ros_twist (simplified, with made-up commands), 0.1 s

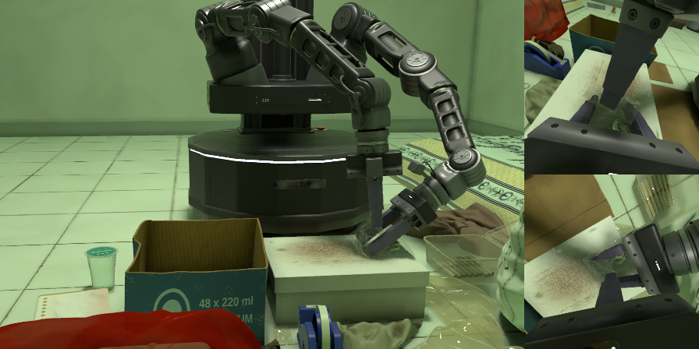R 615 101 170, 8 8 -99, 27 96 10, 0. L 607 86 118, -1 -79 -61, -100 1 0, 59. Camera 1707 -281 511, -97 12 -21, 12 99 1

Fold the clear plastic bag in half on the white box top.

right_twist: {linear: {x: -0.002, y: -0.009, z: 0.078}, angular: {x: 0.17, y: -0.07, z: 0.13}}
right_gripper: {position: 0.040}
left_twist: {linear: {x: 0.000, y: 0.000, z: 0.000}, angular: {x: 0.00, y: 0.00, z: 0.00}}
left_gripper: {position: 0.059}
